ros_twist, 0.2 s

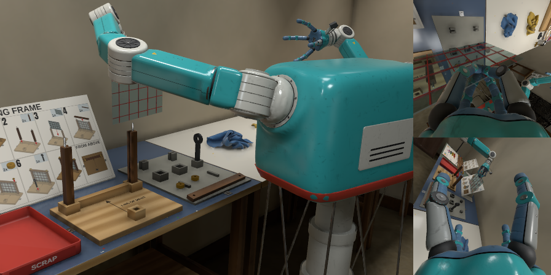R 497 -288 450, 10 99 -7, 99 -10 7, 126, tips 0 -73 123, 72 0 123, 0 72 123, -72 0 123. L 596 299 351, 16 -56 -81, 82 -39 42, 0, tips 0 6 121, 7 0 123, 0 -8 122, -7 0 122. Base. Camera -737 916 599, 79 -53 -30, -55 -84 4

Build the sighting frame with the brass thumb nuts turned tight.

right_twist: {linear: {x: 0.000, y: 0.000, z: 0.000}, angular: {x: 0.00, y: 0.00, z: 0.00}}
right_gripper: {position: 0.126}
right_thumb: {thumb_x: 0.000, thumb_y: 0.000, thumb_z: 0.000}
right_index: {index_x: 0.000, index_y: 0.000, index_z: 0.000}
right_middle: {middle_x: 0.000, middle_y: 0.000, middle_z: 0.000}
right_ring: {ring_x: 0.000, ring_y: 0.000, ring_z: 0.000}
left_twist: {linear: {x: -0.120, y: 0.182, z: 0.132}, angular: {x: -0.02, y: 0.03, z: 0.01}}
left_gripper: {position: 0.000}
left_thumb: {thumb_x: 0.000, thumb_y: 0.000, thumb_z: 0.000}
left_index: {index_x: 0.000, index_y: 0.000, index_z: 0.000}
left_middle: {middle_x: 0.000, middle_y: 0.000, middle_z: 0.000}
left_ring: {ring_x: 0.000, ring_y: 0.000, ring_z: 0.000}
cmd_vel: {linear: {x: 0.000, y: 0.000}, angular: {z: 0.00}}
